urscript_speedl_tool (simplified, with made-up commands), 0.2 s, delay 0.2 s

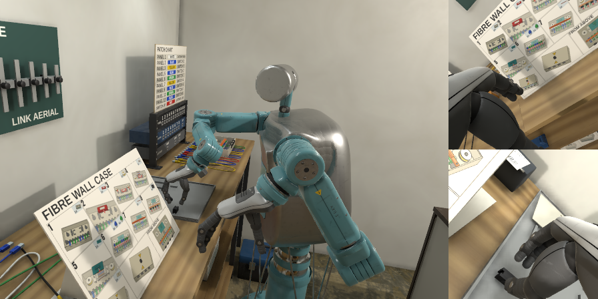R -129 518 1006, -1 100 0, -98 -1 17, 27, tips 15 26 124, 21 68 126, 4 68 125. L 48 375 549, 0 100 0, 100 0 -3, 96, tips 15 12 123, 21 -106 124, 4 -106 125. Base. Camera 574, 2 30 95, 100 -8 0

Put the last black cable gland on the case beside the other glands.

right: speedl(in_tool([0.002, -0.002, 0.059, 0.00, 0.00, 0.00]), a=5)
right: rq_move(184)
right: set_thumb([0.000, 0.000, 0.000])
right: set_index([0.000, 0.000, 0.000])
right: set_middle([0.000, 0.000, 0.000])
left: speedl(in_tool([0.000, 0.000, 0.000, 0.00, 0.00, 0.00]), a=5)
left: rq_move(0)
left: set_thumb([0.000, 0.000, 0.000])
left: set_index([0.000, 0.000, 0.000])
left: set_middle([0.000, 0.000, 0.000])
set_base([0.000, 0.000, 0.00])
